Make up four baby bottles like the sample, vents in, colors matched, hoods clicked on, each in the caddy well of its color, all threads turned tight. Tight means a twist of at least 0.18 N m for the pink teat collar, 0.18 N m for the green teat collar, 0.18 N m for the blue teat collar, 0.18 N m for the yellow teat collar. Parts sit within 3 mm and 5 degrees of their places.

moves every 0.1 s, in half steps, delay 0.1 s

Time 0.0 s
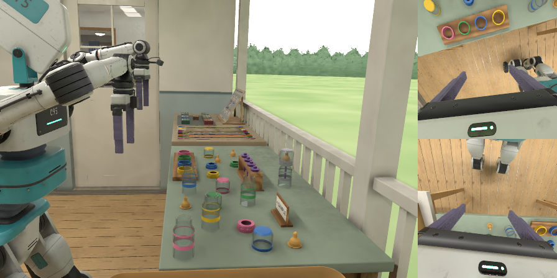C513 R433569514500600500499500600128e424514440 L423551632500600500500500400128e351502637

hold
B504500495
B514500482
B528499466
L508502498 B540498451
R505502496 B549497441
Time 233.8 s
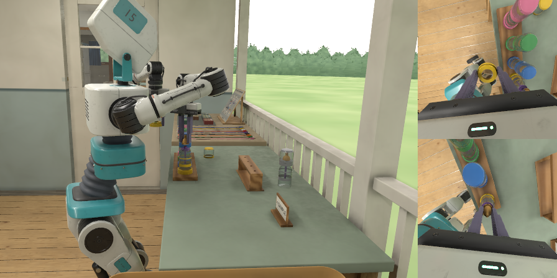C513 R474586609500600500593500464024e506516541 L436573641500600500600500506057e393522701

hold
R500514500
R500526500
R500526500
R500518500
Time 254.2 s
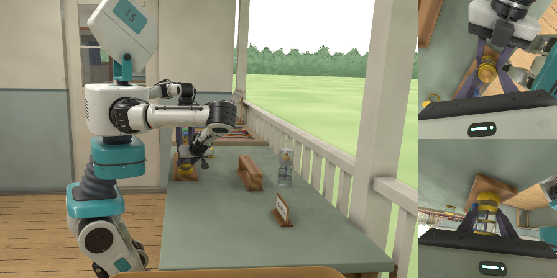C513 R473611611467557575409500460054e511539495 L474595609500600500419500441057e444534678

L499500498500604500500
L499500498500606500500
L500500500500606500500
L500500500500604500500
L500500500500604500500e500502500
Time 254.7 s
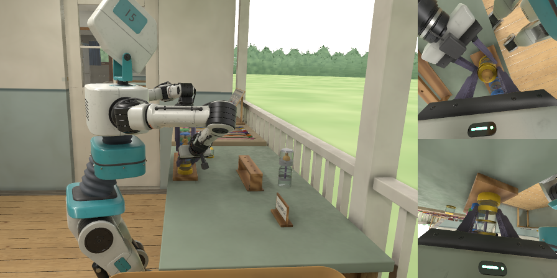C513 R473611611467557575409500460054e511539495 L474596609500600500407500536057e445537678

L500500500500604500500
L500500500500604500500
L500500500500604500500
L500500500500604500500
L500500500500604500500
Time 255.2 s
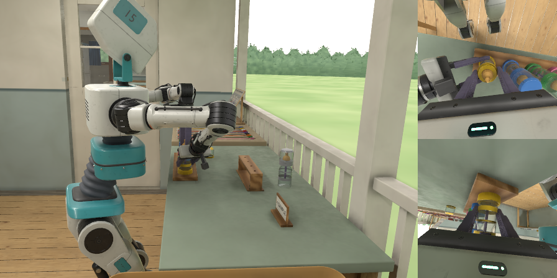C513 R473611611467557575408500460054e511539495 L474596609500600500478500597057e445540677

L498500501500606500500e500502500
L498500501500608500500
L500500500500606500500
L500500500500584500504
L499502498500558500504
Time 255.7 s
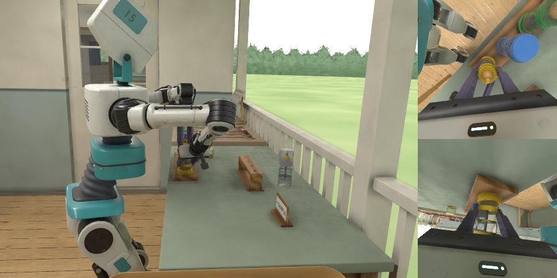C513 R474611611468557576408500462054e511537495 L474596609500600500561500579058e445541677

L499502498500540500504
L499502498500528500500
L499500498500520500500
L499500498500516500500
L499500498500510500500
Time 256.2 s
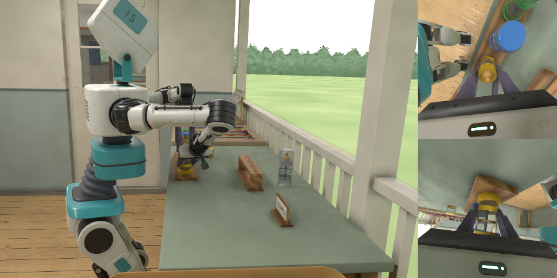C513 R474611611468557575408500460054e511538495 L474596609500600500578499563057e446542677

L499500498498504501504
hold
hold
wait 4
R496500501500498500524 L499500498501502502514
hold
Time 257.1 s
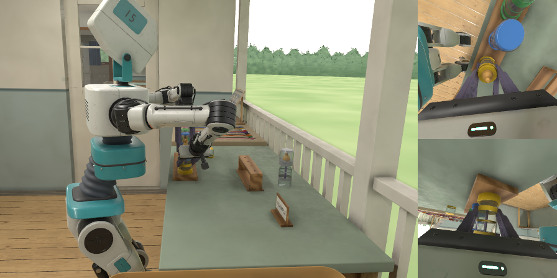C513 R474611611468557575408500460054e511538495 L474596609500600501579500561056e446542677

hold
hold
hold
R500500500
R505494490 L501492502
R513484469 L501474502
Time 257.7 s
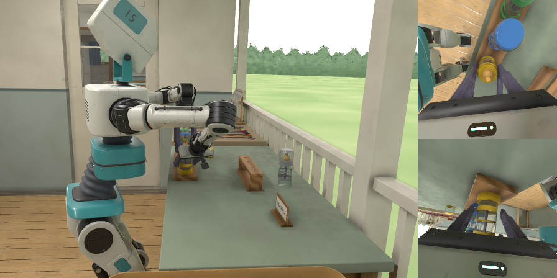C513 R473610611467558575409500459078e511539493 L474596609499600500580500560070e446542677

R521478452498500499500 L500454500
R523476445493498498500 L499440498e499454496
R518482455484494495500 L500436500500500500510e495444497
R508494477474490489500 L500442500
R503504491468490485500 L500460500500484500500
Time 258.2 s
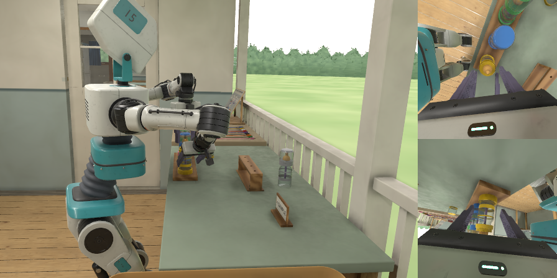C513 R478605599467565569410500457078e507536483 L474581609500600500580500560070e445531676

R504506493468490483500 L501482502500454500500e492468500
R504504493469488482500 L500496500500432500500e485458505
R502502493469488482500 L500500500500424500500
R502502493469490482500 L504494511500436500500
R503500491469490480500 L509482529500460500500
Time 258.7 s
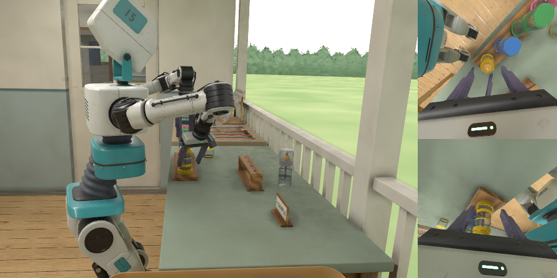C513 R479606597473585546414500449078e509524497 L474578609500600500546500589080e443524676

R503500491469490480500 L515482556500472500500e469490528
R504500493471488480500 L523494583500470500500e457500543
R506500494473488479500 L530506599500464500500
R506498492473490479500 L532514603500462500500
R504498493473490479500 L529520602502464499500
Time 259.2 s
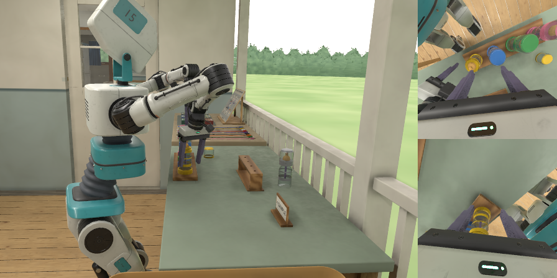C513 R480606595489598515420500439078e506509520 L480576629499600500508500600080e432525686

R505500494478490482500 L528524600502464499500
R505502494486494488500 L530528599502464499500e466518527
R503502497492498494500 L530530599502464499500e469512522
L530530599502462499500
L530532599501462498500
